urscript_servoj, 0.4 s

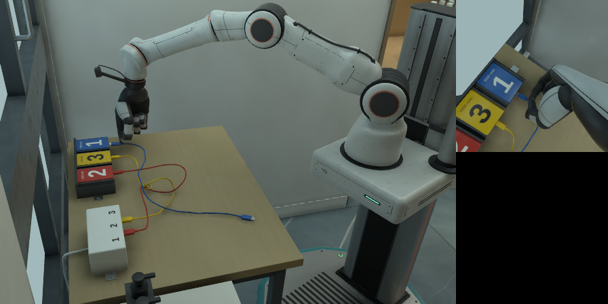R joints 57 61 54 -15 68 34, 523 -587 32, 31 50 -81, -22 -79 -57, 0, tips 25 58 156, 27 74 157, 10 64 89, -14 62 79, -31 60 72. Torso joints 526. Base. Camera 1056 572 773, -55 -66 -52, -78 62 4
servoj([0.9922, 1.0590, 0.9459, -0.2583, 1.1786, 0.5929])
rq_move(255)
set_thumb([0.025, 0.058, 0.156])
set_index([0.027, 0.074, 0.157])
set_middle([0.010, 0.064, 0.089])
set_ring([-0.014, 0.062, 0.079])
set_little([-0.031, 0.060, 0.072])
set_torso([0.526])
set_base([0.000, 0.000, 0.0000])

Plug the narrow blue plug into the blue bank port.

servoj([0.9841, 1.0672, 0.9009, -0.3151, 1.2634, 0.5973])
set_thumb([0.026, 0.068, 0.150])
set_index([0.028, 0.064, 0.151])
set_middle([0.010, 0.064, 0.088])
set_base([0.000, 0.000, -0.0003])
